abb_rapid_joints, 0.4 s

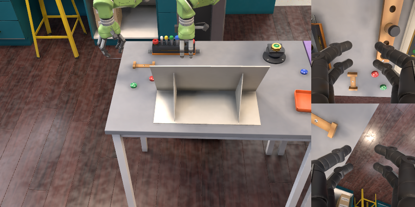R joints 14 5 55 57 113 157 148, 536 -311 960, 0 0 -100, 65 -76 0, 39, tips 18 -27 147, 18 27 147, -18 27 147, -18 -27 146. L joints -22 1 73 38 120 147 -29, 517 24 979, -1 0 -100, 99 15 -1, 38, tips 18 27 147, 18 -27 147, -18 -27 147, -18 27 147. Torso joints 747. Base. Camera 1777 244 1961, -67 -20 -71, -23 97 -6
T_ROB_R: MoveAbsJ [14.1,4.9,54.6,56.6,112.7,156.6,148.1], vmax, fine, tool0;
T_ROB_R: g_MoveTo 38.5;
T_ROB_R: Set_thumb [18.5,-27.2,146.6];
T_ROB_R: Set_index [18.4,27.3,146.6];
T_ROB_R: Set_middle [-18.4,26.7,146.8];
T_ROB_R: Set_ring [-18.4,-27.3,146.5];
T_ROB_L: MoveAbsJ [-21.7,0.9,72.7,38.1,120.4,147.5,-29.3], vmax, fine, tool0;
T_ROB_L: g_MoveTo 37.8;
T_ROB_L: Set_thumb [18.5,27.0,146.7];
T_ROB_L: Set_index [18.4,-26.8,146.9];
T_ROB_L: Set_middle [-18.4,-26.9,146.7];
T_ROB_L: Set_ring [-18.4,27.1,146.5];
Set_torso [747.0];
Set_base [0.0,0.0,0.0];

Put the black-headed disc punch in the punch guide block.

T_ROB_R: MoveAbsJ [14.1,4.6,55.7,55.9,112.1,157.3,147.4], vmax, fine, tool0;
T_ROB_R: g_MoveTo 38.2;
T_ROB_R: Set_thumb [18.5,-27.6,146.6];
T_ROB_R: Set_index [18.4,26.6,146.6];
T_ROB_R: Set_middle [-18.4,26.5,146.8];
T_ROB_R: Set_ring [-18.4,-27.1,146.5];
T_ROB_L: MoveAbsJ [-16.6,15.0,58.4,32.5,130.0,134.2,-24.5], vmax, fine, tool0;
T_ROB_L: g_MoveTo 37.7;
T_ROB_L: Set_index [18.4,-26.6,146.8];
T_ROB_L: Set_middle [-18.4,-27.5,146.5];
T_ROB_L: Set_ring [-18.4,27.6,146.5];
Set_torso [744.0];
Set_base [-0.1,0.1,0.0];
